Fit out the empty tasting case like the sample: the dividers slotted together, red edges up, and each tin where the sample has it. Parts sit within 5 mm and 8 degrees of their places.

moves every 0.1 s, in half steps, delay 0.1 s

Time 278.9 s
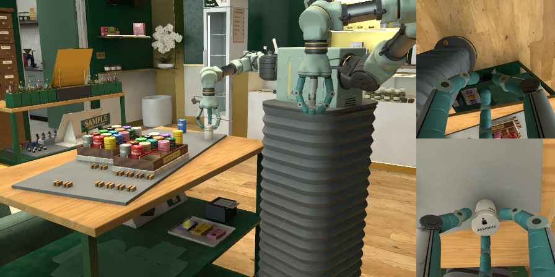C513 R503597728500600500591500541051t500466646i529517646m471517646e563522763 L573543523500600500468500405026t500521647i518490647m482489647e642477508

R503498499
Rt500504500i497498500m503499500
Rt500505500i496498500m504498500
Rt500505500i496498500
Rt500505500i496498500m504498500
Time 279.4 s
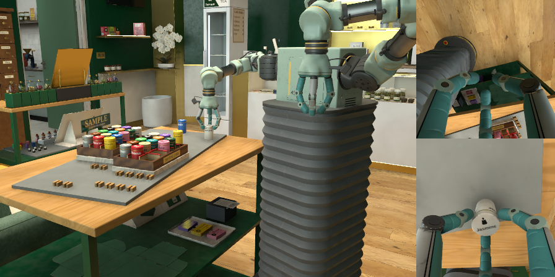C513 R504597728500600500591500541045t500470646i526515646m474515646e563522763 L574543523500600500468500405026t500521647i518490647m482489647e642477508

Rt500505500i496498500m504498500
Rt500499500i500499500
Rt500503498i495497498m504497498
Rt500510496i488492495m511493495
Rt500516494i481489491m517490492
Rt500516494i481489491m518490492
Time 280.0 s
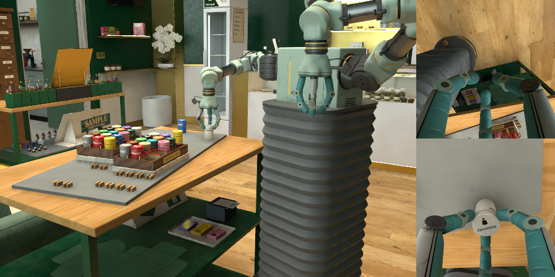C513 R504597728500600500591500541039t500473646i524514646m476514646e563522763 L574543523500600500468500405026t500521647i518490647m482489647e642477508

R502494501
R499480496m517490492e497502501
R492460485
R477426461
R462400435
